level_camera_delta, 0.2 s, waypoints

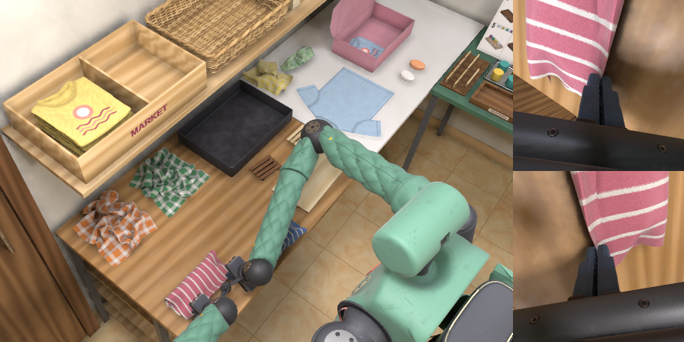R -29 1646 811, -42 84 34, -64 -54 54, 2. L -133 1645 682, -42 84 34, 65 54 -53, 2. Base. Camera 2474, 3 80 61, 100 -4 0

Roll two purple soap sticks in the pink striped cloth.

R500499500499500499512 L500500499499500500512 B500500500
